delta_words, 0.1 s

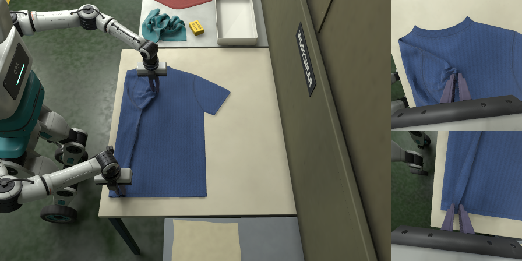R -298 1282 500, -1 100 0, 100 1 1, 14. L -191 1281 1011, 0 100 0, 100 0 1, 11. Base. Camera 1310, 0 85 52, 100 0 0

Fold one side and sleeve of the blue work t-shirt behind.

R right 4 tipaway 0 open 5 L right 4 tipaway 0 open 8 B500500500
